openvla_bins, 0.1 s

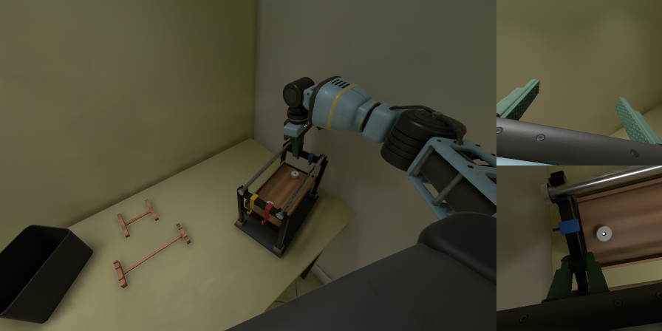R 175 -50 694, 14 77 63, -60 57 -57, 20. L -489 -43 80, -23 -63 75, 91 13 39, 110. Base. Head -20 44. Camera 640, 0 -72 -69

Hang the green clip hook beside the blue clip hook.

128 129 129 128 128 128 0 128 128 128 128 128 128 255 128 128 128 128 128
